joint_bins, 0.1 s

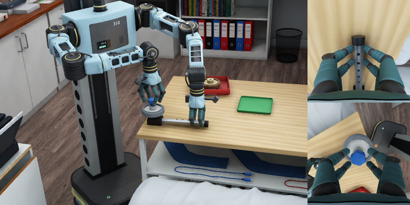R joints 82 18 -85 94 83 -93 -117, 441 -4 901, 0 0 -100, -97 -23 0, 39, tips 19 -28 131, 19 28 131, -19 27 131, -19 -27 131. L joints 83 16 -100 54 -89 76 -11, 589 123 808, 0 0 -100, 64 -77 0, 18, tips 19 16 131, 19 -18 131, -19 -18 131, -19 17 131. Torso joints 656. Base. Camera 1891 -964 1769, -74 49 -45, 58 81 -6

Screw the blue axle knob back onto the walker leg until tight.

129 128 127 127 129 129 86 89 128 128 128 128 128 128 128 128 128 128 128 128 128 128 128 128 128 128 128 8 128 128 128 128 128 128 128 128 128 128 128 128 128 128 128 128
